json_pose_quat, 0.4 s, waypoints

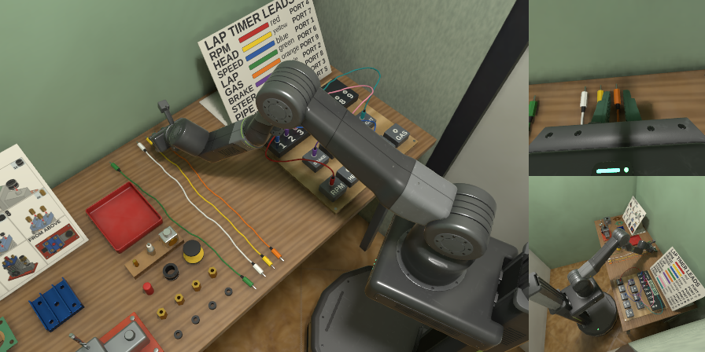R 875 -44 32, 72 -28 -64, -36 -93 0, 20. Base. Camera 235 557 1042, 24 -50 -83, -89 -45 1
{"arm": {"position": [0.875, -0.044, 0.032], "rotation": [0.078, 0.891, -0.163, 0.417], "gripper": 0.020}, "base": [0.000, 0.000, 0.000]}

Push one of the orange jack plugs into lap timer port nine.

{"arm": {"position": [0.880, -0.046, 0.014], "rotation": [0.076, 0.891, -0.160, 0.418]}}
